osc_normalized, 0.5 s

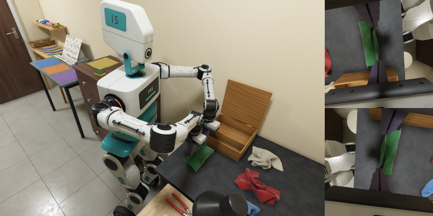R 391 -15 84, -1 0 -100, 95 -30 -1, 2. L 436 117 85, 0 0 -100, -95 30 0, 2. Base. Camera 543 -703 883, -35 74 -58, 91 42 0

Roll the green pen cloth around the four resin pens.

[-0.071, 0.022, -0.145, 0.000, 0.000, 0.000, 0.95, -0.069, 0.024, -0.147, 0.000, 0.000, 0.000, 0.95, 0.000, 0.000, 0.000]
